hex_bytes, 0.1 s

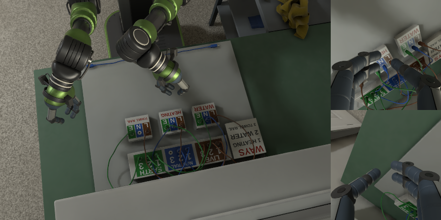R -281 835 221, -12 94 -31, 59 31 74, 17, tips 0 -18 145, 12 17 147, -12 17 147. L 65 839 314, 28 95 -15, 88 -32 -36, 16, tips 0 17 145, 12 -16 147, -12 -17 146. Base. Camera 992, 4 96 28, 100 -4 0

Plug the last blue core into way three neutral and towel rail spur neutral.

8448C97E57CF8B36F8DCD8008008008008008008008008008EF807807826895915DF5800800800800800800800800800800800800
